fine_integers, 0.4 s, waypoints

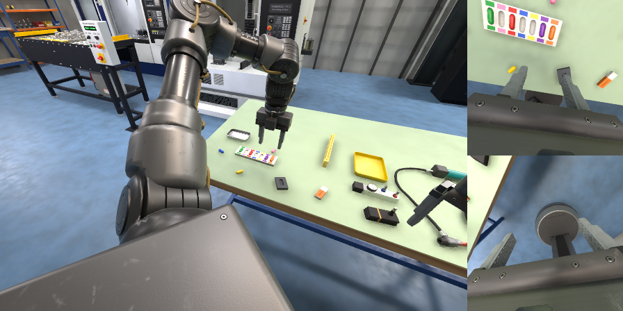R 454 52 236, 0 0 -100, 0 -100 0, 110. L 449 533 135, 0 1 -100, 62 -78 0, 60. Camera 87 78 528, 33 71 -62, 90 -43 0
45429,5227,23623,31404,-15,-7,11000,44926,53301,13509,-29632,-10288,-40,5978

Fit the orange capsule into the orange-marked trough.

done
